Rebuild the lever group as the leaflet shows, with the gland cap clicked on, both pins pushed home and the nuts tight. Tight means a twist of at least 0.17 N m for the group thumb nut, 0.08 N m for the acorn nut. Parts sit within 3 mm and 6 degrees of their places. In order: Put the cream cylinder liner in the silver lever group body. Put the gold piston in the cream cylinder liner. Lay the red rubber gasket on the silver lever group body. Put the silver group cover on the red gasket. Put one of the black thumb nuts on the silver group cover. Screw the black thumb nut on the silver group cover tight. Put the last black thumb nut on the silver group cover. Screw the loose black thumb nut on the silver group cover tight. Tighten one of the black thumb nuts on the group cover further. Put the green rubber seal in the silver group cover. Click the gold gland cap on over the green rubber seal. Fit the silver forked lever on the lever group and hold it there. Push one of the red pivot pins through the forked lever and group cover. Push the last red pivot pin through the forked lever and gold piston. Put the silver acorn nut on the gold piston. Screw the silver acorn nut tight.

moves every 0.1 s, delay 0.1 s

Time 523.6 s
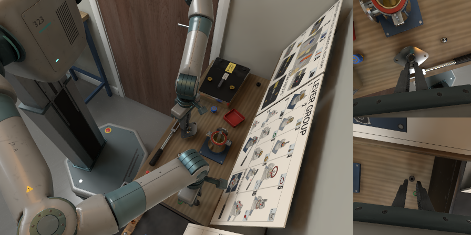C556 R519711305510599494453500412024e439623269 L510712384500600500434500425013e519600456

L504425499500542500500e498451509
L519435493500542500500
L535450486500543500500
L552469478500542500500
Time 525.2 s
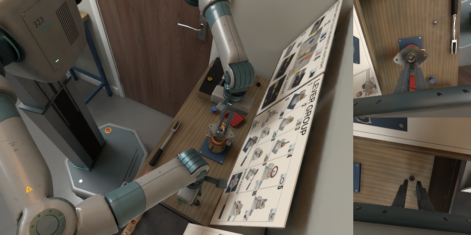C556 R519710305510599494453500412024e439624269 L547687368500600500412500547013e517593444

L499504500
L498507501
L498508501
L499512501
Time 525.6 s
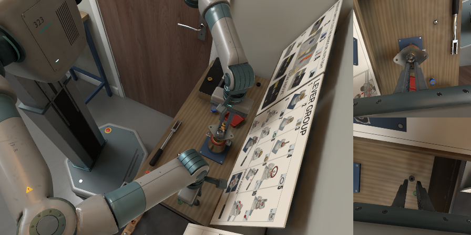C556 R519711305510599494453500412024e439624269 L547689368500600501412500547013e517594443

L499515501
L499515501
L499512501
L499507502
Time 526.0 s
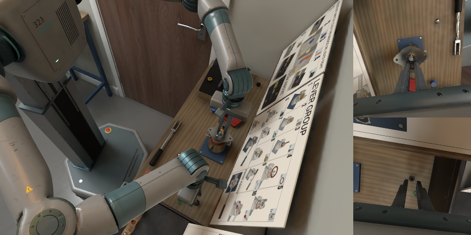C556 R519711305510599494453500412024e439624269 L547694368500600501412500547013e517598443

L499504502
hold
hold
hold
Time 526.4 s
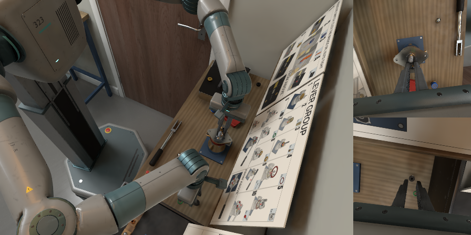C556 R519711305510599494453500412024e439624269 L547696368500600501412500547013e517600442

hold
L499502501
L499506501
L499508501
L499507501
hold
